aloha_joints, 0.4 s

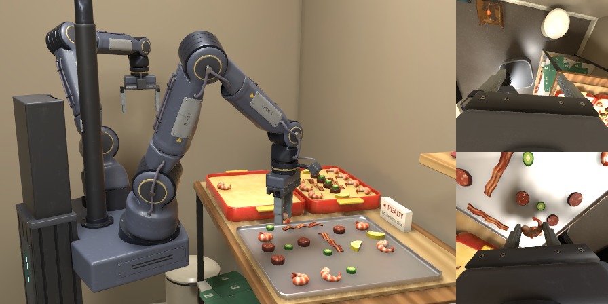R joints 37 10 21 118 -30 51 66, 350 -341 91, 0 -1 -100, -90 -44 0, 45. L joints -10 -7 -31 95 -23 84 54, 310 432 265, 0 0 -100, 96 -27 0, 110. Torso joints 518. Base. Camera -488 -1331 601, 54 80 -25, 83 -56 0
[-0.169, -0.127, -0.541, 1.659, -0.394, 1.462, 0.945, 1.00, 0.651, 0.169, 0.372, 2.056, -0.527, 0.889, 1.157, 0.41, 0.518, 0.000, 0.000, 0.000]

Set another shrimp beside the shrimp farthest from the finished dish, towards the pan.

[-0.169, -0.127, -0.541, 1.656, -0.394, 1.465, 0.945, 1.00, 0.460, 0.240, 0.550, 2.091, -0.594, 0.959, 1.249, 0.39, 0.517, 0.000, 0.000, 0.000]
